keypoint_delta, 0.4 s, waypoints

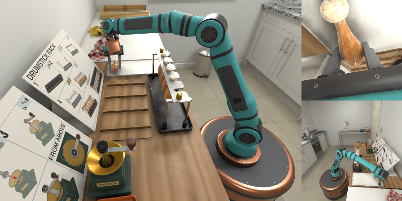R -202 507 882, 8 83 -56, 99 0 14, 44. Camera 1394, 1 65 76, 100 -1 0

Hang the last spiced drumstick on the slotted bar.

R581371457491511522471527538
